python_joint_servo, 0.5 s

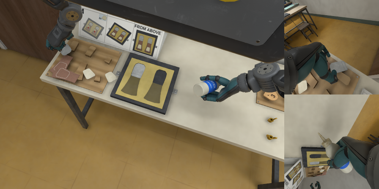R joints -23 45 -34 96 82 -47 112, 190 -151 136, 19 95 -24, -46 -13 -88, 13, tips 16 32 123, 20 59 124, 4 60 123, -12 65 121. L joints 17 61 -85 88 37 -63 -149, 195 477 72, 31 13 -94, 84 -50 20, 35, tips 16 -12 111, 15 -81 112, 6 -43 74, -10 -41 66. Torso joints 665. Base. Camera -280 -44 793, 45 12 -88, 35 -93 5
right.servo_j([-0.394, 0.778, -0.598, 1.671, 1.440, -0.816, 1.962])
right.gripper.move(0.013)
right.move_thumb(0.016, 0.032, 0.123)
right.move_index(0.020, 0.059, 0.124)
right.move_middle(0.004, 0.060, 0.123)
right.move_ring(-0.012, 0.065, 0.121)
left.servo_j([0.292, 1.066, -1.488, 1.536, 0.652, -1.101, -2.604])
left.gripper.move(0.035)
left.move_thumb(0.016, -0.012, 0.111)
left.move_index(0.015, -0.081, 0.112)
left.move_middle(0.006, -0.043, 0.074)
left.move_ring(-0.010, -0.041, 0.066)
torso.move(0.665)
base.move(0.000, 0.000, 0.000)

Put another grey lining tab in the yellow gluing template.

right.servo_j([-0.394, 0.776, -0.596, 1.668, 1.447, -0.818, 1.959])
right.gripper.move(0.000)
right.move_thumb(0.018, 0.043, 0.120)
right.move_index(0.020, 0.052, 0.122)
right.move_ring(-0.012, 0.063, 0.120)
left.servo_j([0.279, 1.012, -1.503, 1.427, 0.619, -1.030, -2.647])
left.move_thumb(0.015, -0.012, 0.111)
